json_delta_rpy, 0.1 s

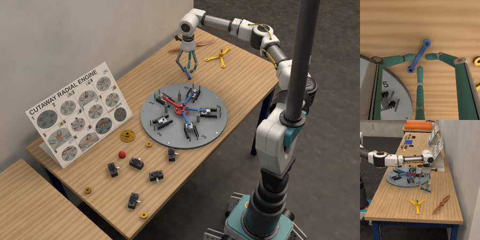R 704 -339 30, 0 0 -100, -58 -81 0, 28, tips 0 -20 200, 17 10 200, -17 10 200. Base. Camera -163 893 1346, 39 -52 -76, -80 -59 -1

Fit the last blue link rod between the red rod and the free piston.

{"arm": {"position": {"x": -1.0, "y": -0.1, "z": -7.1}}}
